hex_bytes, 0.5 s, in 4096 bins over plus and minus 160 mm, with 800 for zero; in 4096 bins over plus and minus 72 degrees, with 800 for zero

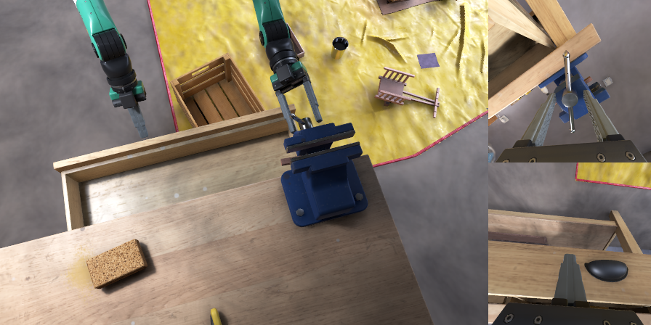R -291 958 408, 15 83 -54, 97 0 25, 0. L 120 806 364, 26 0 -97, 85 -48 22, 52. Base. Camera 1010, -2 95 32, 100 2 0

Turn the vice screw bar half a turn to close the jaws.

800800800800800800FFF7FE8058008018007B6FFF800800800
